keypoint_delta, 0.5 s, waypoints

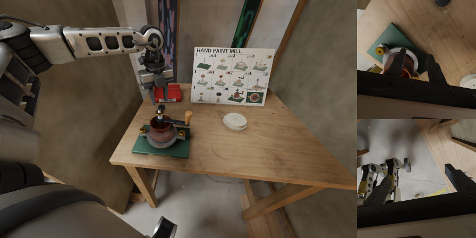R 441 256 -35, 0 100 0, 91 0 -42, 110. L -77 267 412, 0 100 1, 88 -1 47, 42. Base. Head 25 42. Camera 412, 0 67 74, 100 0 0

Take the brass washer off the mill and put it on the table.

R500500500 L514450404503500486493499512 B500500500 E500500
